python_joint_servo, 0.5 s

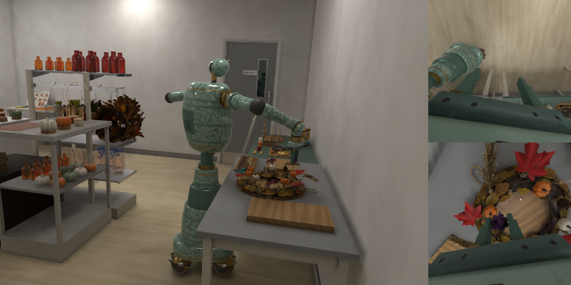R joints 90 100 -111 94 111 -79 -90, 266 -611 185, 0 1 -100, -96 -27 -1, 32. L joints -67 60 81 131 135 -130 1, 195 500 324, 0 0 -100, 83 55 0, 80. Torso joints 456. Base. Camera -1072 -1949 683, 49 85 -22, 87 -49 4
right.servo_j([1.578, 1.754, -1.940, 1.638, 1.946, -1.372, -1.574])
right.gripper.move(0.032)
left.servo_j([-1.171, 1.043, 1.418, 2.282, 2.356, -2.262, 0.024])
left.gripper.move(0.080)
torso.move(0.456)
base.move(0.000, 0.000, 0.000)

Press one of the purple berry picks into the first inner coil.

right.servo_j([1.585, 1.726, -2.165, 1.465, 1.958, -1.110, -1.836])
right.gripper.move(0.022)
left.servo_j([-1.174, 1.041, 1.418, 2.283, 2.353, -2.259, 0.021])
